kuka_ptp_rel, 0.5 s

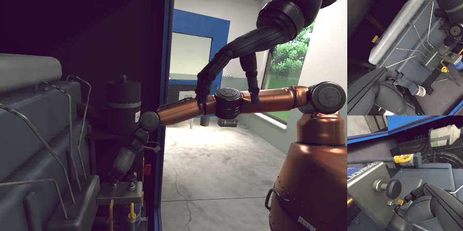R joints 18 90 51 31 -46 39 -95, 741 -130 987, 51 -19 -84, 19 98 -10, 0, tips 24 33 102, 13 54 105, 6 38 53, -9 36 47. L joints -19 14 1 103 -47 40 44, 507 103 1318, 0 0 -100, -100 0 0, 81, tips 13 10 103, 18 -89 104, 3 -89 105, -11 -90 102. Torso joints 287. Camera 646 392 1371, -15 -94 -29, -99 14 8

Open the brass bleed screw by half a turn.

R: PTP_REL {A1 -1.46, A2 -2.73, A3 -2.67, A4 0.54, A5 0.78, A6 1.21, A7 10.70}
R: GRIP(12.1)
R: SET_thumb({thumb_x 1.1, thumb_y -18.1, thumb_z 4.0})
R: SET_index({index_x -2.2, index_y 17.8, index_z 3.6})
R: SET_middle({middle_x 0.0, middle_y -1.1, middle_z 8.3})
R: SET_ring({ring_x 0.0, ring_y -2.0, ring_z 5.1})
L: PTP_REL {A1 -0.06, A2 -0.11, A3 0.00, A4 0.14, A5 -0.07, A6 -0.01, A7 0.10}
